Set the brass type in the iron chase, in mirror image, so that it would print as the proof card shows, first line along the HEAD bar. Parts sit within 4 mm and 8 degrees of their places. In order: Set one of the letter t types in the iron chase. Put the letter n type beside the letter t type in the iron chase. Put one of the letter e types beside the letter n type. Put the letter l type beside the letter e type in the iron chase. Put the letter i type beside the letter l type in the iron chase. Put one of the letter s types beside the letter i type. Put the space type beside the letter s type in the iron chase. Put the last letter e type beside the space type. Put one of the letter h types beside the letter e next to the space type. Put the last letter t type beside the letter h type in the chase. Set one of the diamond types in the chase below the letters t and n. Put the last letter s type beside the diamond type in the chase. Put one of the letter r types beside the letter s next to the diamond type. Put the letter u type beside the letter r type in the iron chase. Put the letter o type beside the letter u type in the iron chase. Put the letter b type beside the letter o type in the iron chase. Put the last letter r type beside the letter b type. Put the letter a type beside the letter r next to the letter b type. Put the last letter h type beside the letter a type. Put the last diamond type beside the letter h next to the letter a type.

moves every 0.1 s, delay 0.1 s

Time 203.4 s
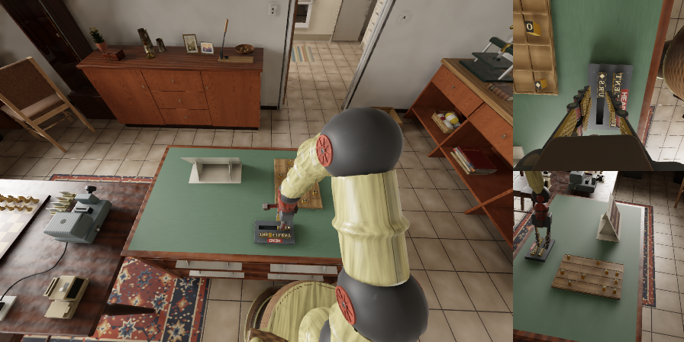C554 R535718335500600500515500401032e545553295

R536500535500458500500
R536500535500456500500
R536500534500455500500
R536499534501455499500
R536500533501457499500
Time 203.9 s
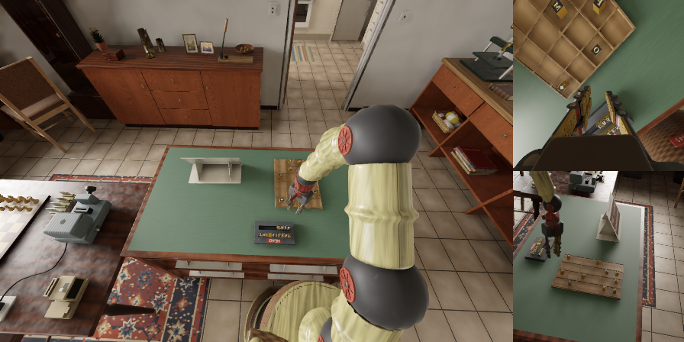C554 R554719353499600499582500442032e556559302

R533501531501460500500
R524503522501471500500
R514504513501482499500
R506503504501492499500
R502501500
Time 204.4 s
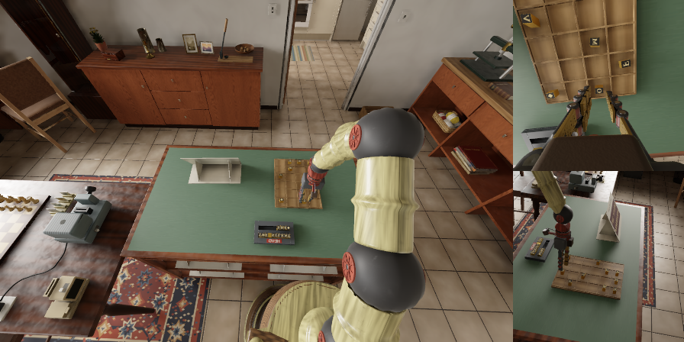C554 R566721366499600500600501493032e562565308

hold
hold
hold
R500504499
R500510499500499500500
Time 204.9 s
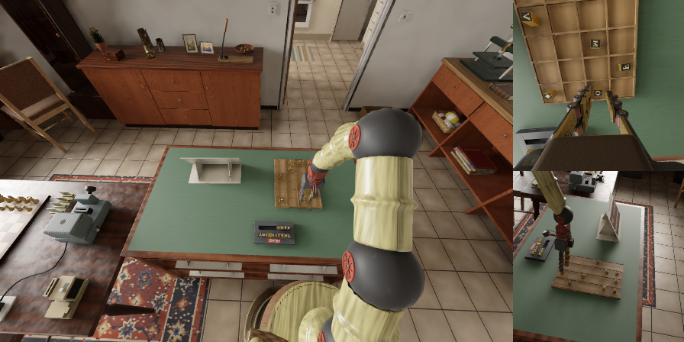C554 R566722366500600500600500493032e562565309

R500511498
R501507499
R501503499
hold
hold
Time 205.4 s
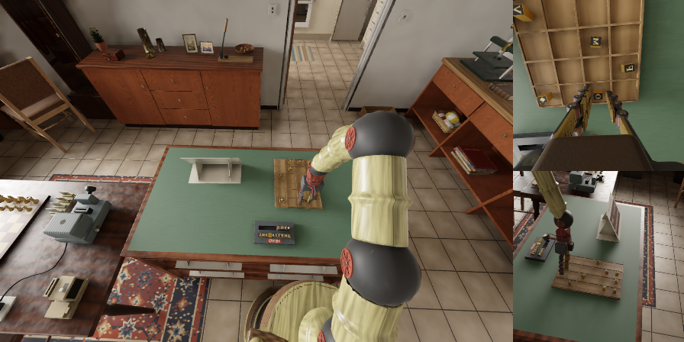C554 R566726366500600500600500494032e562568311

R500498498500500500483
hold
hold
hold
hold
hold
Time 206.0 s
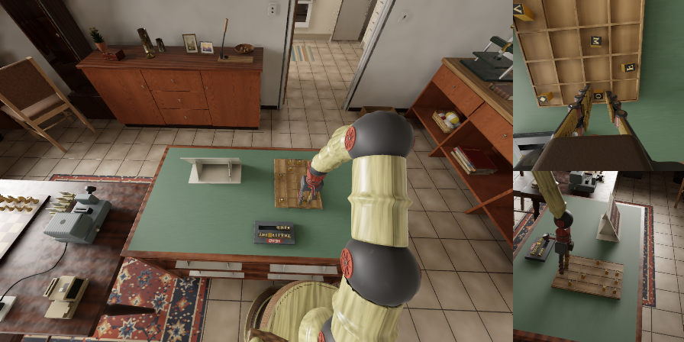C554 R566726366500600500600500494022e562568311

hold
hold
hold
R501498499500500500494
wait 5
R500490499
R500481498501501500500
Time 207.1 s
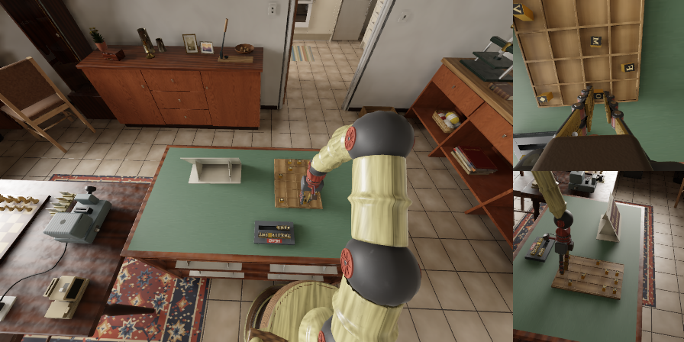C554 R566726366500600500600500494019e562567310

R496473495501506500500
R489472489500513501500
R476481477500526502500
R464492466501539503500
R456498460502547504500
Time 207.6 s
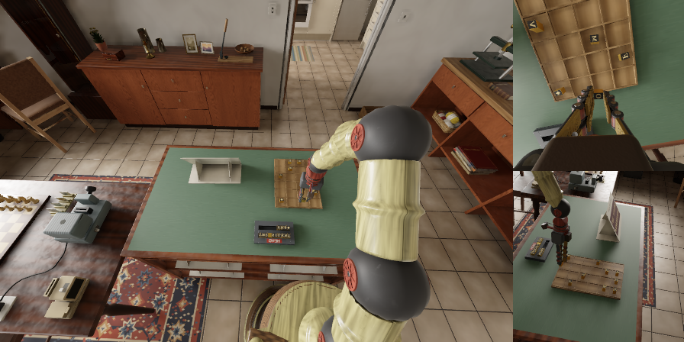C554 R559716359499600501594502465019e556557300

R455499458502549504500
R460499462502545504500
R466500466502539503500
R469500471502535502500
R473501474502530502500
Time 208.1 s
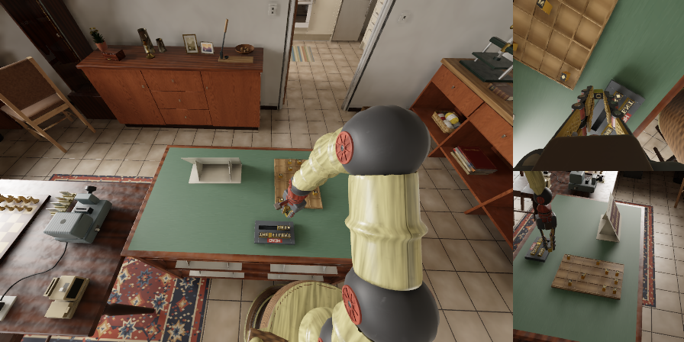C554 R538716340498600508538509408019e545551291

R477501477502527501500
R480502480502523501500
R486504487501516501500
R494507492500508501500
R499506497500503501500
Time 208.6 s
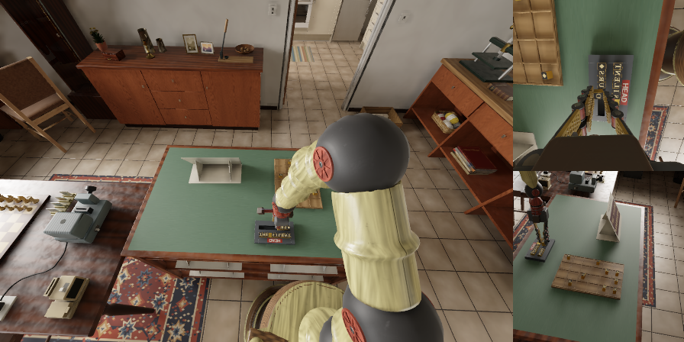C554 R528718331501599512501512401019e538551287

R500502499
hold
hold
hold
R501499499
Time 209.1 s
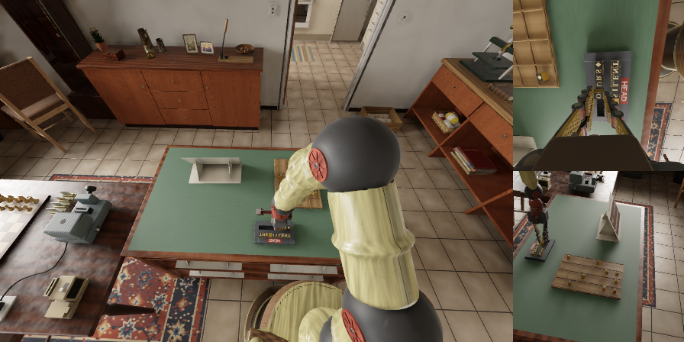C554 R527720330500599512498512401019e538553288

R501501499
R501503499
R500503499
R500504498
R500504498
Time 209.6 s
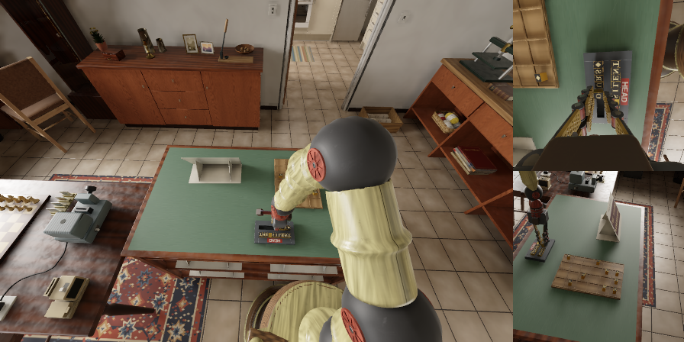C554 R527721330500599512498512401019e537554289

R501504499
R501503499
R501503499
R501502498
R502501497499500500500
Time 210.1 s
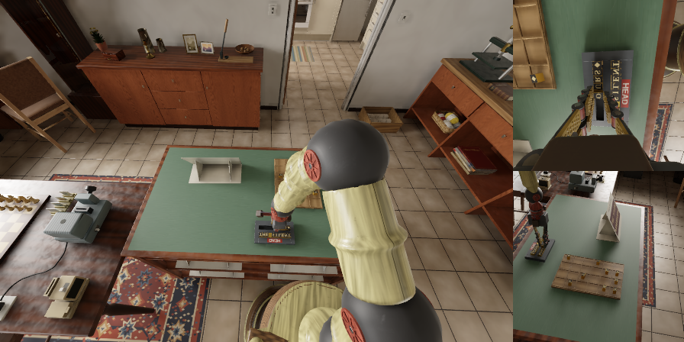C554 R527724330500599512498512401019e537557290

R502500498496501499500
R502502500493501500500
R502504501492500500500
R502503501493500501500
R501499500
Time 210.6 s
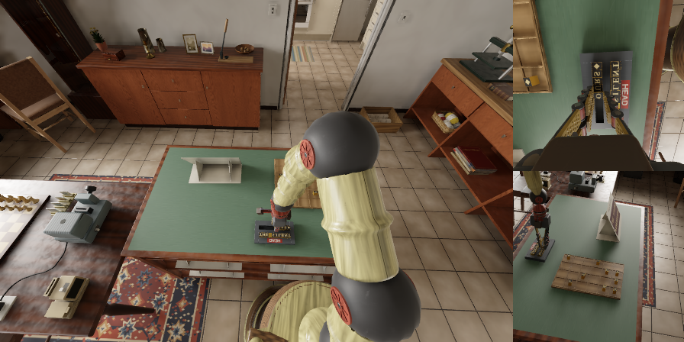C554 R528726330501600502497502400019e537558297

hold
hold
hold
R501499499500500500510
R501499499500500500507
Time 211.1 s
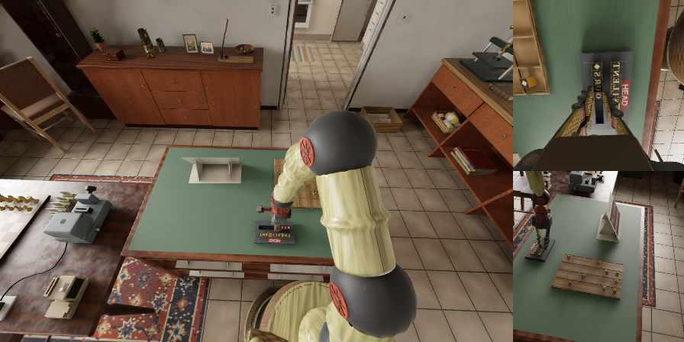C554 R528726331500600500497500400019e537558298

hold
hold
hold
hold
hold
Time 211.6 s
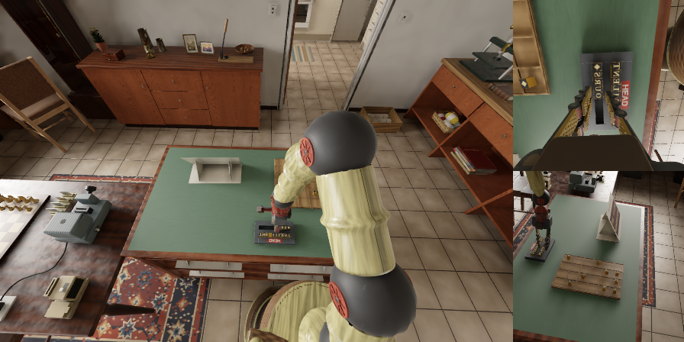C554 R528726331500600500497500400027e537558298

hold
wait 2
R501490499500500500505
R502483501500499500500
R507479509500495500500
R514481519500489500500
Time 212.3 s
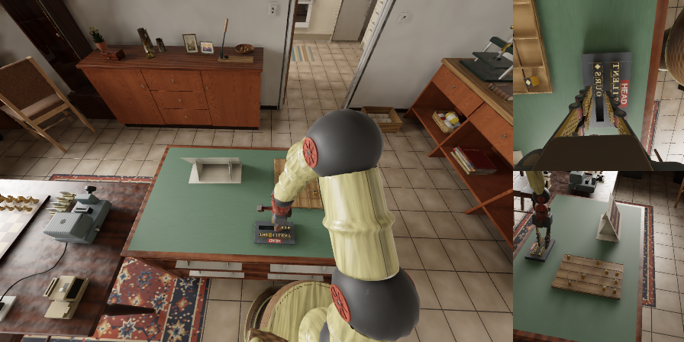C554 R528722331500600500499500400027e539555294

R522488535500483500500
R530496546500478500500
R533500552500475500500
R534500552500474500500
R534499551501473499500
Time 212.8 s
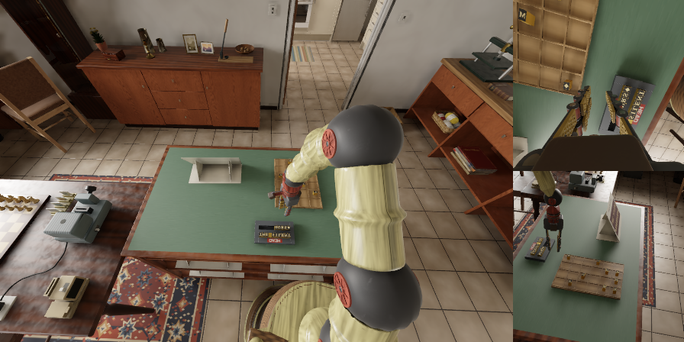C554 R542718354499600499535500406032e549559303

R534498551501473499500
R534499551501474499500
R534500552501474500500
R534500552501474500500
R535499552501474500500
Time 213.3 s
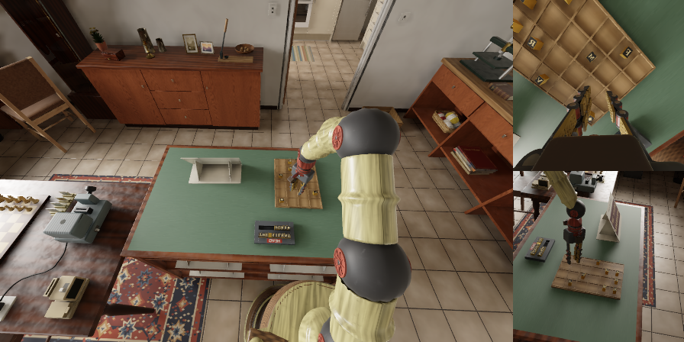C554 R559719382499600499576500435032e559571315

R534499552501474499500
R534500552502474499500
R533500550502474500500
R531500547501476500500
R524502536501481500500
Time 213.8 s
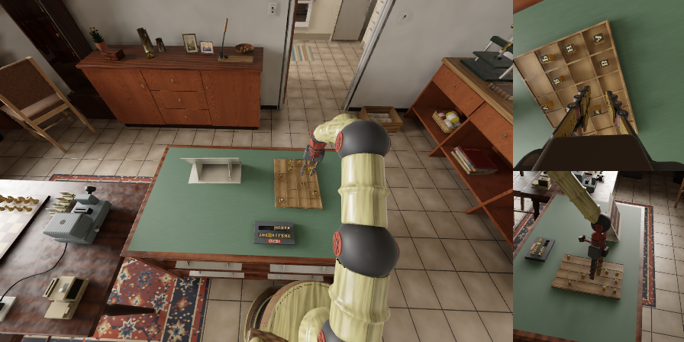C554 R577719410499600499598501478032e568590327

R516504523502488499500
R507502510502494499500
R502499502
hold
hold
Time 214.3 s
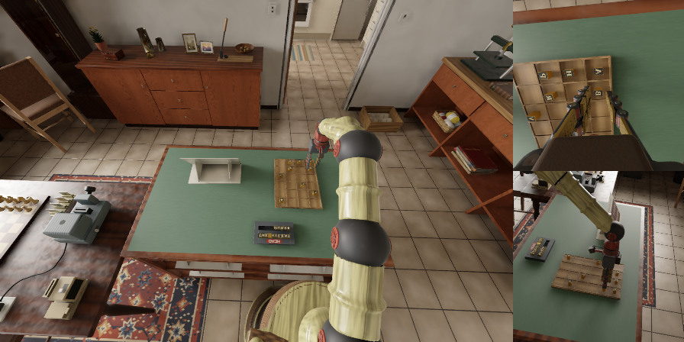C554 R583721419500600500600500494032e570596330

hold
R500505499
R500510499500499500500
R500511498
R501507499
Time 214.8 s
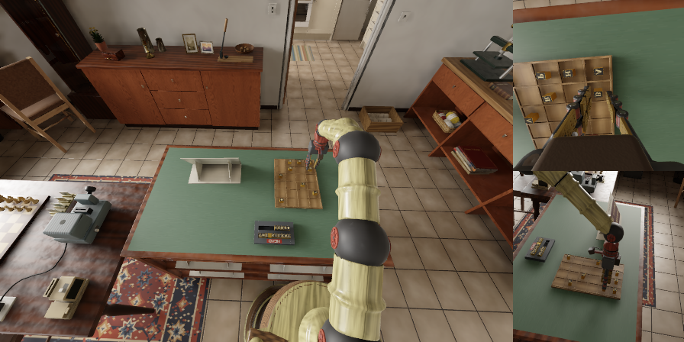C554 R582724419500600500600500495032e570599331

R501502498
hold
hold
R500499499500500500483
hold
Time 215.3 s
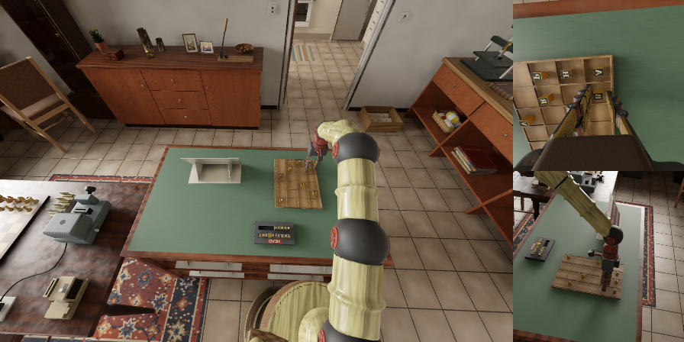C554 R583726419500600500600500495032e570600331

hold
hold
hold
hold
hold
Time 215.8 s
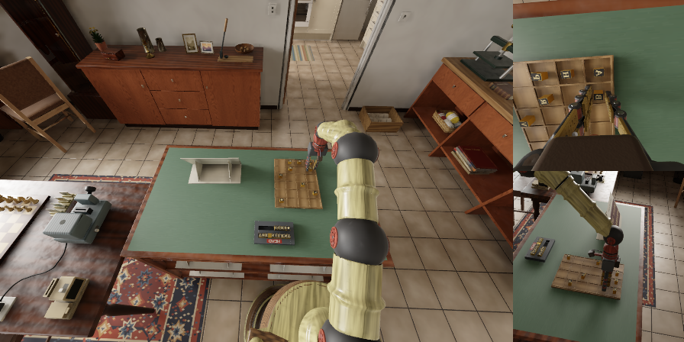C554 R582726419500600500600500495024e570600331

hold
hold
R501498498500500500494
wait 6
R500490499
R500481498
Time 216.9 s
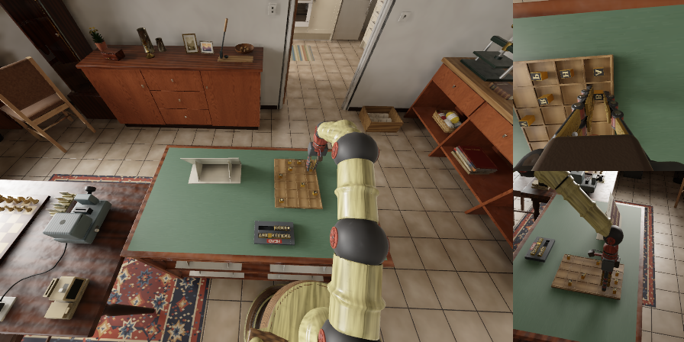C554 R582725419500600500600500495019e570599330

R497473494501502501500
R493472487500506501500
R483480473500513501500
R473490459500520502500
R466496449500524502500
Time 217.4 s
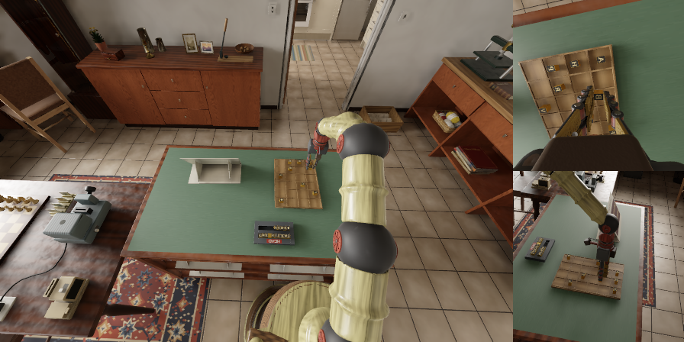C554 R575716408499600501597502476019e566583323

R465497446500525502500
R465499445500526502500
R465499445500526503500
R464499446500526503500
R465499446500526502500
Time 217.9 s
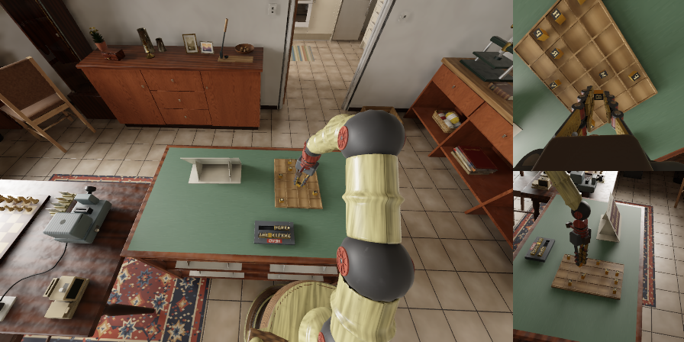C554 R556716380497600505575506434019e557566309

R464499446500526502500
R464498445501527502500
R465499445501527502500
R466499446501526502500
R467499448501525501500
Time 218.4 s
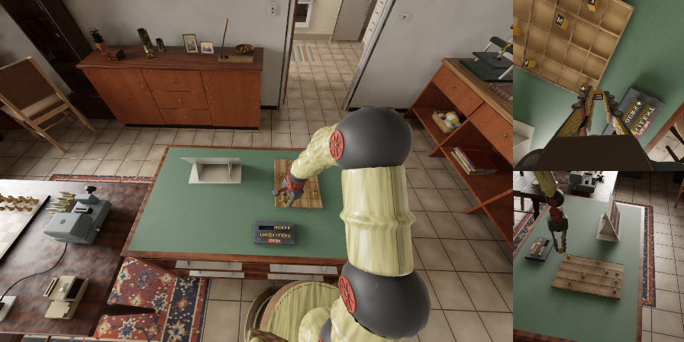C554 R537716351497600509533510406019e546555295

R468499451501524501500
R471501456501521501500
R476503463501518501500
R485505476500512501500
R494507489500506501500
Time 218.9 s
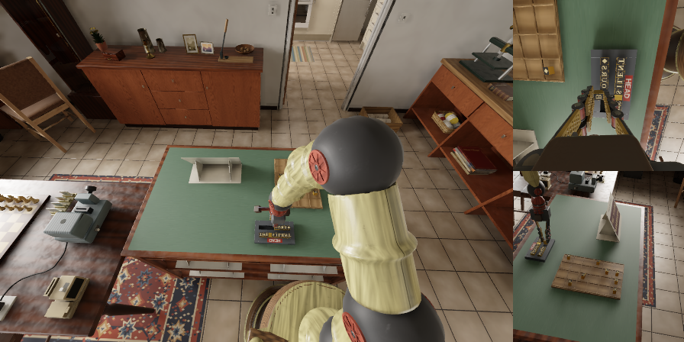C554 R524718331501599512499512401019e536552286

R499506497
R501503499
hold
hold
hold
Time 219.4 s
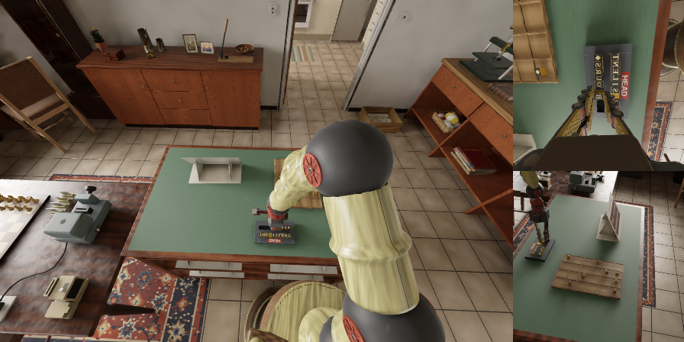C554 R523720330500599512497512401019e536554287

hold
R501500499
R501502499
R501503499
R501504499
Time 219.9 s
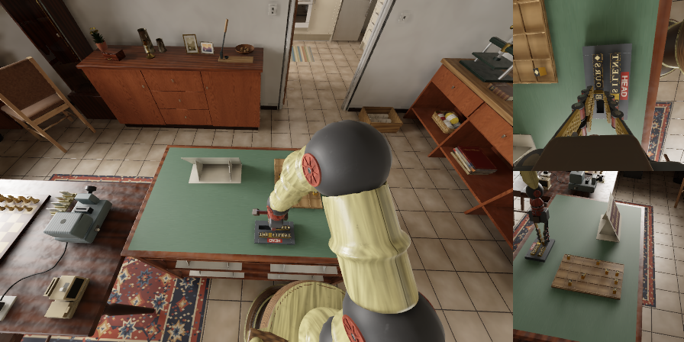C554 R523721330500599512498512401019e535555287

R501504499
R501504499
R501504499
R501503498
R501502498
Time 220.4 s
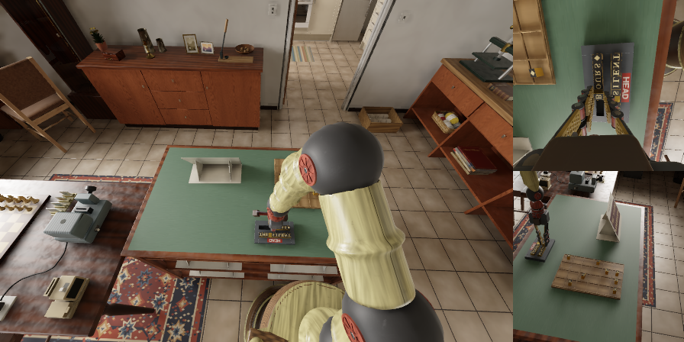C554 R524724330500599512497512401019e535557289

R501501497499500500500
R502501498497500500500
R503501500494500500500
R503502502492500500500
R502502501493500500500
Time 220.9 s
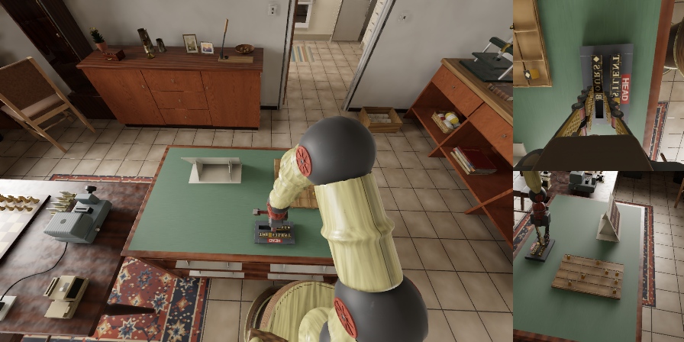C554 R524726330501600504498504400019e535558295

R501500500496500500500
hold
hold
R500499499500500500510
R500499499500500500507
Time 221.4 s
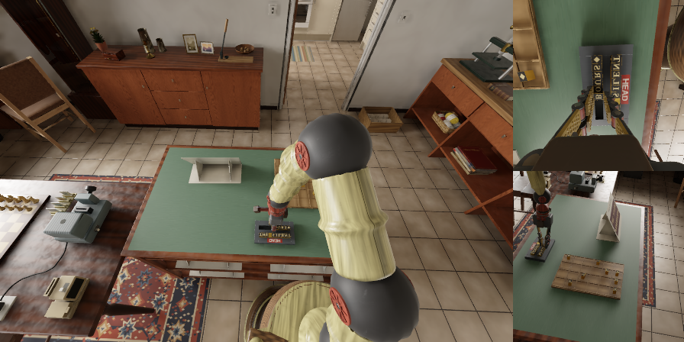C554 R524726331501600500498500400019e535559297

hold
hold
hold
R501498499
hold
